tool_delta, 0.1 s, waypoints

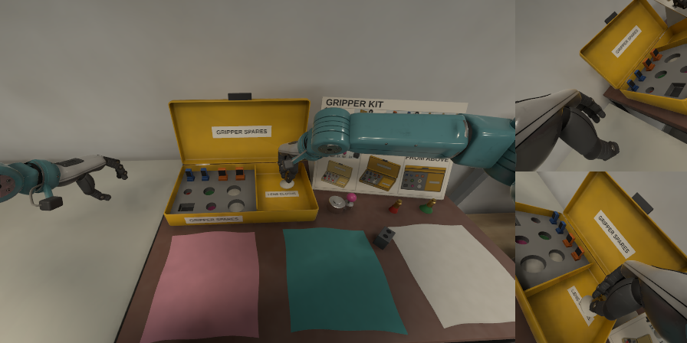R 84 379 412, 0 100 0, -36 0 93, 5, tips 15 36 125, 21 56 126, 4 56 125. L -387 379 374, 7 96 26, -26 27 -93, 50, tips 15 -14 125, 21 -79 126, 4 -80 126. Base. Head -14 41. Camera 496, 0 66 75, 100 0 0

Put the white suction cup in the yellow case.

R523512499500501494495t502509497i499492497m500498499 L501500500500500500499t500500500i500500500m500500500 B500499500 E499500
